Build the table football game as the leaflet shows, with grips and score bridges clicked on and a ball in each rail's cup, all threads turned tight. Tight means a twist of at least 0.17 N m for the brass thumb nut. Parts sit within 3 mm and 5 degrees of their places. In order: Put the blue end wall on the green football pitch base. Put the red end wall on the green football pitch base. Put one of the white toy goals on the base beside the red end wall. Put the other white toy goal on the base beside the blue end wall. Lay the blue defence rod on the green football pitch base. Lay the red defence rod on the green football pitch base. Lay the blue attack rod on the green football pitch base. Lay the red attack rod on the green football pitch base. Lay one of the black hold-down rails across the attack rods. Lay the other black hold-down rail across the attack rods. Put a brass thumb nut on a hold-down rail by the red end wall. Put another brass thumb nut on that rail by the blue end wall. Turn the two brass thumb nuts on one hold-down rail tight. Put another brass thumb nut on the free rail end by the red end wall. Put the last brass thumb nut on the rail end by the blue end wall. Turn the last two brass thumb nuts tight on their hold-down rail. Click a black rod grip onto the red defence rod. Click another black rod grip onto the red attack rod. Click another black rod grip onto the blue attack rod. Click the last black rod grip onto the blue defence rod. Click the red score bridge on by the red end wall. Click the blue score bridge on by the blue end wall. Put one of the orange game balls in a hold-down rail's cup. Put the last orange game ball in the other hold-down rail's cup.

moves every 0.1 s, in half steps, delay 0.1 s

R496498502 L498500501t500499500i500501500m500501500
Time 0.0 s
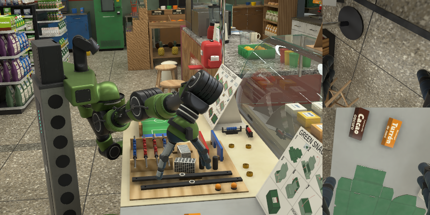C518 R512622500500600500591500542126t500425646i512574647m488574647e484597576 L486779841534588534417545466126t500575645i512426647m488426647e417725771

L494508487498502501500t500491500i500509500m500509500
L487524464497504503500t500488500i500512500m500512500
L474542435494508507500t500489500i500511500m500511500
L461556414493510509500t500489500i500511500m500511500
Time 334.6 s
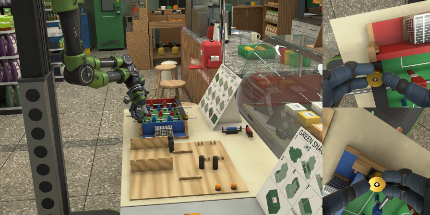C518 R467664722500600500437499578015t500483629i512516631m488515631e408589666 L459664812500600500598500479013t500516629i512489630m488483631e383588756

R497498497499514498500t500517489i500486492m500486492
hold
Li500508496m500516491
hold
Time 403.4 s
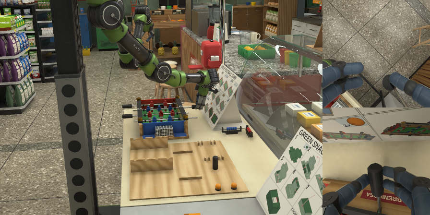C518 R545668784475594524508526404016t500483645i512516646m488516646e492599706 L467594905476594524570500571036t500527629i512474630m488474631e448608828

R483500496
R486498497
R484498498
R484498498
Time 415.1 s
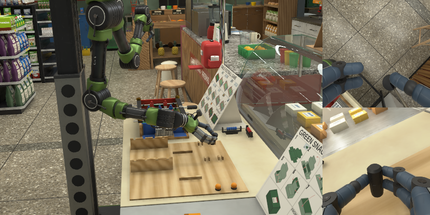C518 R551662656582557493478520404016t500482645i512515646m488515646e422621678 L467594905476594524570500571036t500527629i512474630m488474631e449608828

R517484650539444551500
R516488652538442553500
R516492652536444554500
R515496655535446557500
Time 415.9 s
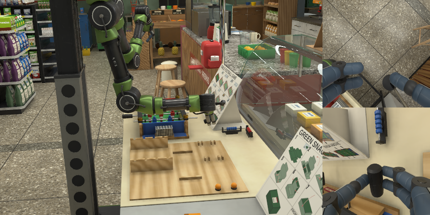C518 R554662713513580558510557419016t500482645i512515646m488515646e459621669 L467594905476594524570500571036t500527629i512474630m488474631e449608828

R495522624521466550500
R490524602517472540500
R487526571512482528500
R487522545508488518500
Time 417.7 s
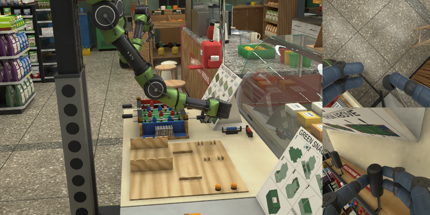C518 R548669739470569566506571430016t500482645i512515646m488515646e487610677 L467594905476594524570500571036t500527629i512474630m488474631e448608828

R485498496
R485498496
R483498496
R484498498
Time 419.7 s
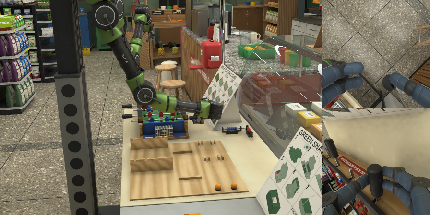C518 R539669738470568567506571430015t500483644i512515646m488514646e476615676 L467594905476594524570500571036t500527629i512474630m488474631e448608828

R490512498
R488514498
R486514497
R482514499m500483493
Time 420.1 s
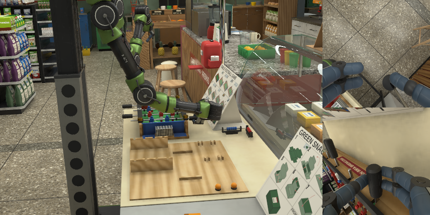C518 R538670738470568567506572430015t500481644i512513646m488513645e476615676 L467594905476594524570500571036t500527629i512474630m488474631e448608827

R480512498
R478512499
R475512498
R473512498t500527488m500483493
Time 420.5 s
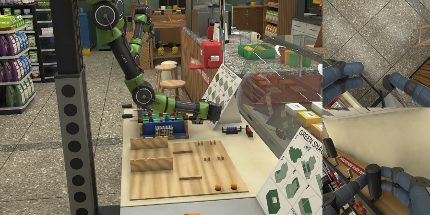C518 R538670738471568567506572430015t500480644i512512646m488512645e474616675 L467594905476594524570500571036t500527629i512474630m488474631e448608828

R473512498
hold
hold
hold
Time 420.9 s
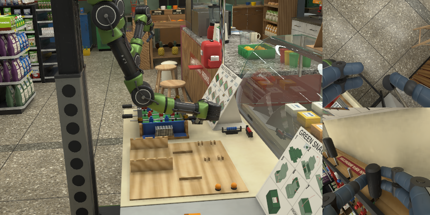C518 R537670738471568567506572430015t500480644i512512646m488512645e473617675 L467594905476594524570500571036t500527629i512474630m488474631e448608828

hold
R478512499
R484510498t500522491i500486494m500487495
R491508499496498502500t500519493i500489495m500489496
R497504499t500516494i500491496m500491497
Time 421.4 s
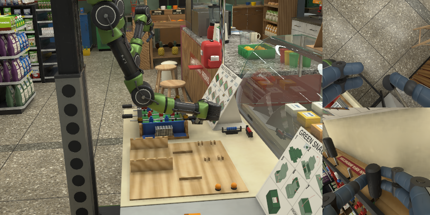C518 R537670738471568567506572430015t500480644i512513646m488512645e473617675 L467594905476594524570500571036t500527629i512474630m488474631e448608828

R504502500496500500500t500514496i500492497m500493498
R511500500496500500500t500513497i500493498m500493498
R517498499t500512497m500494498
R522496499497500497500t500511497i500494498
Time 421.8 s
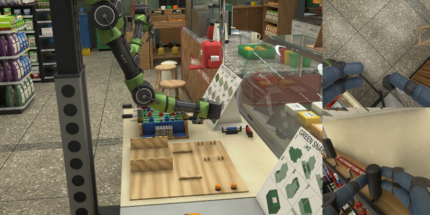C518 R538670738470569566506570429016t500480645i512514646m488513646e475616676 L467594905476594524570500571036t500527629i512474630m488474631e448608828

R520496500497502497500
R513496499t500510497
Rt500509497m500494498
hold
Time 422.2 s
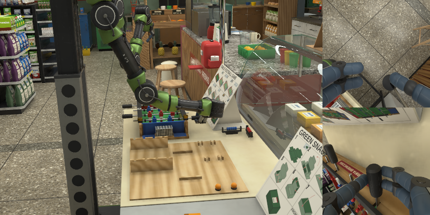C518 R542669738472571565506569427016t500480645i512514646m488514646e477615676 L467594905476594524570500571036t500527629i512474630m488474631e448608828

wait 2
Rt500507498i500495498m500495498
Rt500502499i500498499m500498499
Rt500499500i500501500m500501500
Rt500498500i500502500m500502500
Rt500497500i500503500m500503500
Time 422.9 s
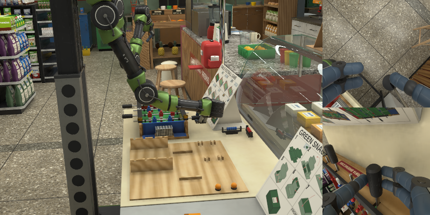C518 R542669738472571565506569427019t500479645i512515647m488515646e477615676 L467594905476594524570500571036t500527629i512474630m488474631e448608828

Rt500496500i500504500m500504500
Rt500494500i500508500m500508500
Rt500497500i500507500m500508500
Rt500499500
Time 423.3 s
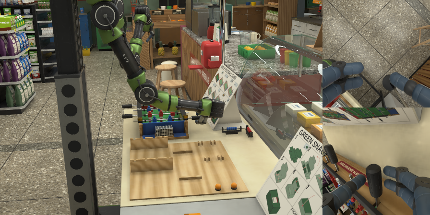C518 R542669738472571565506569427030t500474645i512521647m488521646e477615676 L467594905476594524570500571036t500527629i512474630m488474631e448608828

hold
hold
Ri500501500
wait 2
R502484484
R507470471500498496500
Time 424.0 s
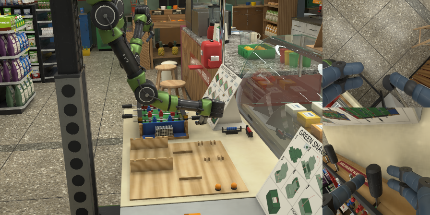C518 R542669738472571565506569427034t500473645i512525647m488525646e477615676 L467594905476594524570500571036t500527629i512474630m488474631e448608828

R512460462496494476500
R518462462492488451500t500503500i500497500m500497500
R522468466490480430500i500498500m500499500
R526474469489476420500i500497500m500498500
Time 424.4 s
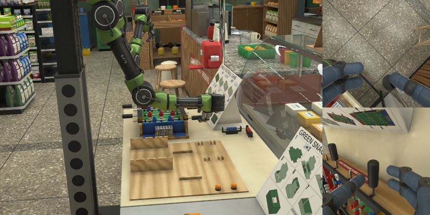C518 R545663732483577561522564426032t500475645i512524647m488524646e475616674 L467594905476594524570500571036t500527629i512474630m488474631e448608828

R528480475490472415500t500502500
R526484476491468414500t500505498i500496499m500496499
R528486479491466414500t500501500i500499500m500499500
R528490479492464416500i500501500
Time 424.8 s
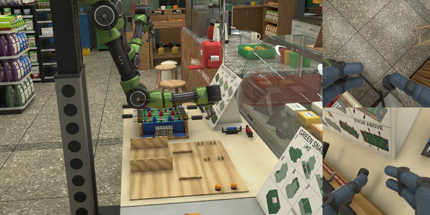C518 R551660727515581557562537431025t500479644i512521646m488522646e469618673 L467594905476594524570500571036t500527629i512474630m488474631e448608828

R529492481490462417500t500498501m500501501
R527494482488460418500
R528494484488458418500
R528496484487456420500
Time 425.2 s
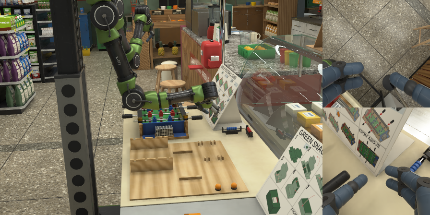C518 R557658724541569560585494448028t500477645i512522646m488522647e464620673 L467594905476594524570500571036t500527629i512474630m488474631e448608828

R530498483486454421500
R530498483484454422500
R530498483484452422500
R530498485481450425500
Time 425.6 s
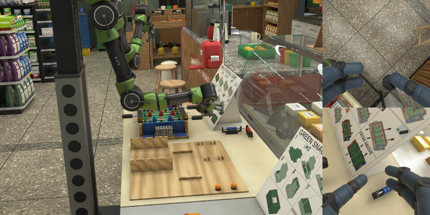C518 R563658722552551568582449475028t500477645i512522646m488522647e462620672 L467594905476594524570500571036t500527629i512474630m488474631e448608828

R531498487479448426500
R531500487475448428500
R530500485474446429500
R533500486471446432500
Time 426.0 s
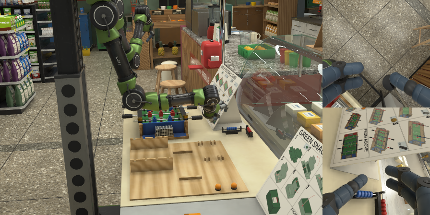C518 R569658720548537579553416506028t500477645i512522646m488522647e465620672 L467594905476594524570500571036t500527629i512474630m488474631e448608828

R533500486467446434500
R532500488466446436500
R532500488462444438500
R532500488459444439500
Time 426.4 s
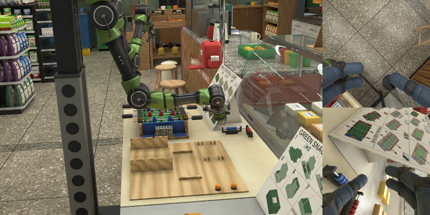C518 R575658718534535587508407535028t500477645i512522646m488522647e470618671 L467594905476594524570500571036t500527629i512474630m488474631e448608828

R535500489457444440500
R533500490454444444500
R533502490451444447500
R533502490447444449500
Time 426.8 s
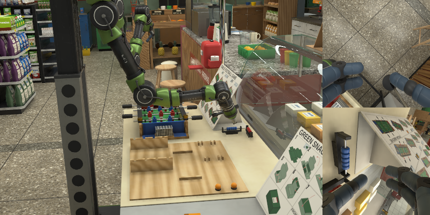C518 R581658716518549585460424552028t500477645i512522646m488522647e477615672 L467594905476594524570500571036t500527629i512474630m488474631e448608828

R534504492445444449500
R534504492443446453500
R532506493440448456500
R533506495438448457500
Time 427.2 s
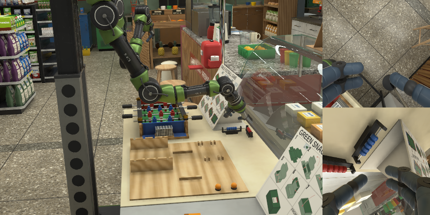C518 R587660715509572569424461551028t500477645i512522646m488522647e482613675 L467594905476594524570500571036t500527629i512474630m488474631e448608828

R533510495435448461500
R533512495432450464500
R533514495433454466500
R529518496435458469500
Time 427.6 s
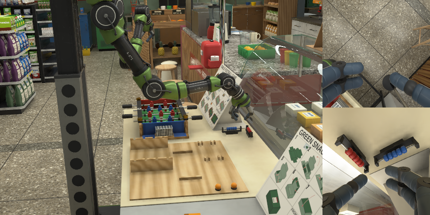C518 R594663713512591539405499531028t500477645i512522646m488522647e485611679 L467594905476594524570500571036t500527629i512474630m488474631e448608828

R527520497441464475500
R523520497450470480500
R518522497461478486500
R512520497472484490500
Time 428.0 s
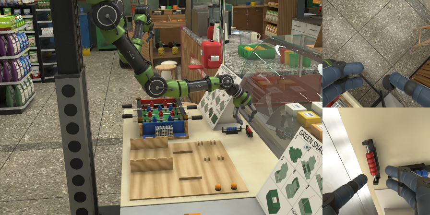C518 R599667713521597509402520505028t500477645i512522646m488522647e487609684 L467594905476594524570500571036t500527629i512474630m488474631e448608828

R506514498484490494500
hold
R499500498
hold
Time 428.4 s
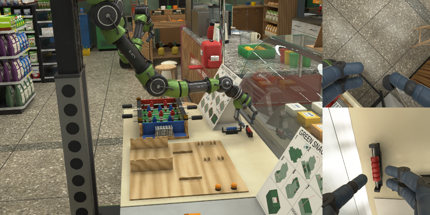C518 R600669712524597500403524497028t500477645i512522646m488522647e488608685 L467594905476594524570500571036t500527629i512474630m488474631e448608828

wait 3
R501512497499500498500
R503524497
R506534498
R507536497t500504500i500496500m500496500
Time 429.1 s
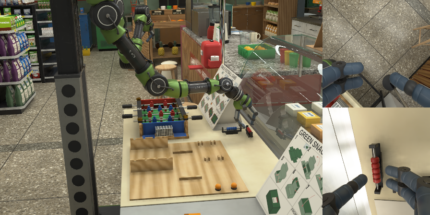C518 R601671712524597500403524497028t500477645i512522646m488522647e489608686 L467594905476594524570500571036t500527629i512474630m488474631e448608828

R507532497m500495500
R506524498t500505500i500496500m500495500
R501514497t500505500i500495500m500495500
Rt500504500m500495500
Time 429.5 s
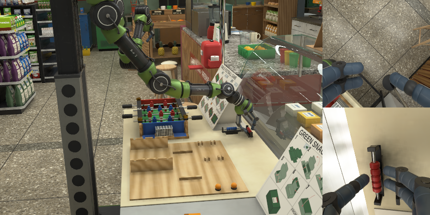C518 R602677712524597500403524497020t500481645i512519646m488518647e491606686 L467594905476594524570500571036t500527629i512474630m488474631e448608828

Rt500505500i500495500m500495500
R497498499t500505500i500495500m500495500
Rt500501500i500499500m500499500
Rt500510495i500493497m500491496
Rt500520489i500485493m500484492
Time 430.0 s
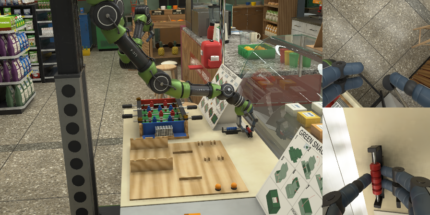C518 R602678712525597500403525497013t500485646i512515647m488514648e492605686 L467594905476594524570500571036t500527629i512474630m488474631e448608828

R499496498502502499500t500526485i500480490m500479489
R497480497506504499500t500524487m500479490
R489462496513506501500i500480491
R472444495529514503500m500478490
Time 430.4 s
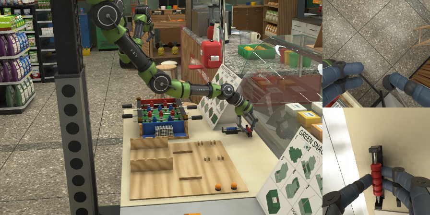C518 R602677712525597501403525499009t500488644i512514646m488514646e491606686 L467594905476594524570500571036t500527629i512474630m488474631e448608828

R453438496547524504500
R435436500564534507500
R422438505574538510500
R416442512580540513500
